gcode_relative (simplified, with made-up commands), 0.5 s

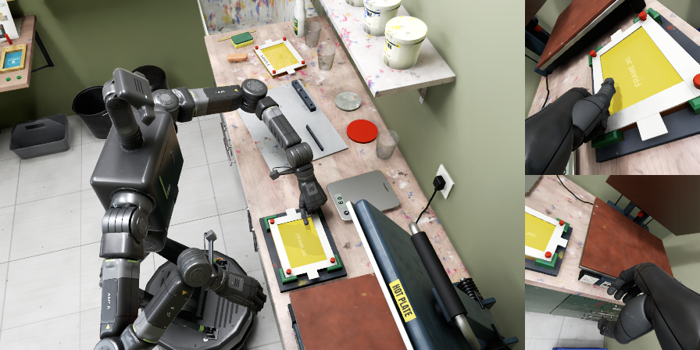R 341 -343 202, 0 0 -100, 100 0 0, 38, tips 15 20 124, 21 74 125, 4 74 126, -12 74 122, -28 76 109. L 499 54 25, 1 1 -100, -51 86 0, 0, tips 54 -100 78, 23 -46 56, 5 -44 52, -12 -42 47, -29 -43 48. Base. Camera 494 -835 1383, -10 61 -79, 99 10 -5

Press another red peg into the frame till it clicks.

T1 G91 G1 X0.0 Y0.1 Z0.0
T2 G91 G1 X12.2 Y-34.4 Z18.1
